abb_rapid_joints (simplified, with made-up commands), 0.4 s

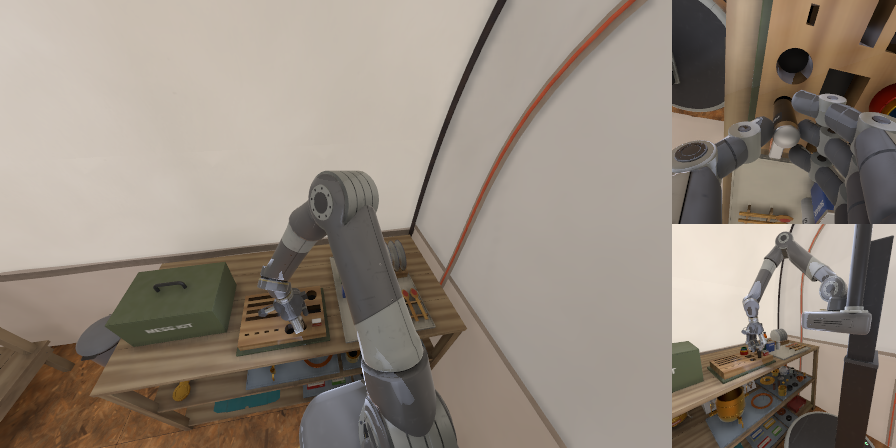R joints -3 41 27 120 -60 41 53, 468 158 125, 1 -16 -99, 100 6 0, 21, tips 0 -21 175, 30 16 176, 0 23 179, -30 17 177. Torso joints 840. Base. Camera 22 134 959, 74 -21 -64, -27 -96 0
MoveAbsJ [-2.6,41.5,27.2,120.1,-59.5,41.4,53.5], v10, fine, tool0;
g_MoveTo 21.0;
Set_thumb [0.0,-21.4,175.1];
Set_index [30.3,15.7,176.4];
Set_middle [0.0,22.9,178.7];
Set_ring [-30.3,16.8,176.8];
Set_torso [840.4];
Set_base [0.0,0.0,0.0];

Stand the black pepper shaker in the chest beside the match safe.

MoveAbsJ [-4.4,41.0,25.6,121.3,-61.5,39.4,57.0], v20, fine, tool0;
g_MoveTo 6.6;
Set_thumb [0.0,-16.0,173.4];
Set_index [30.3,16.0,176.8];
Set_middle [0.0,14.2,176.1];
Set_ring [-30.3,17.2,176.8];
